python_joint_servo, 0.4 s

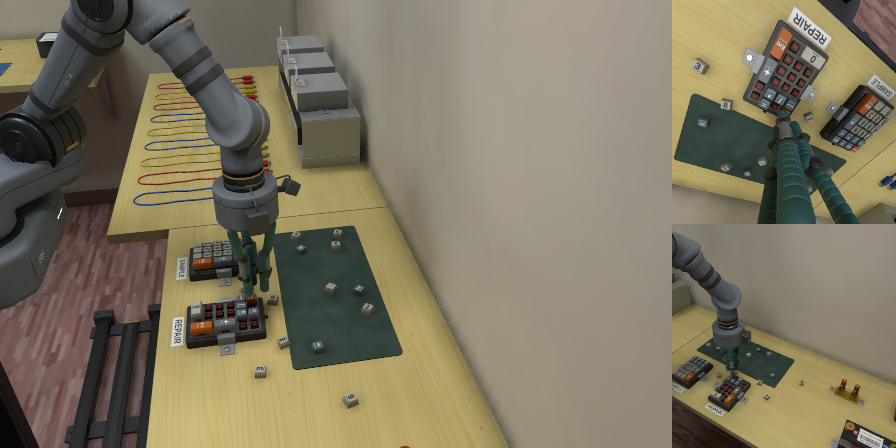R joints -47 71 33 113 -11 40 72, 481 -26 55, 0 0 -100, -96 28 0, 17. Torso joints 774. Base. Camera 486 -831 687, 14 83 -54, 98 -17 -1
arm.servo_j([-0.817, 1.236, 0.568, 1.973, -0.186, 0.699, 1.263])
arm.gripper.move(0.017)
torso.move(0.774)
base.move(0.000, 0.000, 0.000)

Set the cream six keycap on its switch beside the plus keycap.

arm.servo_j([-0.768, 1.120, 0.624, 1.926, -0.180, 0.685, 0.884])
arm.gripper.move(0.030)
